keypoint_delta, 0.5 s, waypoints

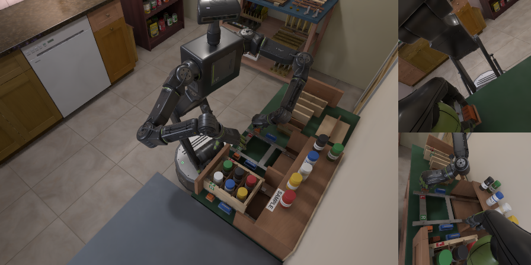R 123 949 657, 0 100 1, 98 0 22, 96, tips 15 -12 123, 21 106 124, 4 106 125, -13 107 122, -28 104 102. L 321 1153 914, 0 100 2, 81 1 -59, 12, tips 16 -27 124, 16 -64 125, 7 -45 63, -10 -43 56, -22 -42 51. Base. Camera 1213, 0 79 61, 100 1 0

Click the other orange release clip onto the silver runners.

R500500500499501499499501499 L500500501511500491488500509t500509500i499490500m500502507r500502506l500501503 B500500500
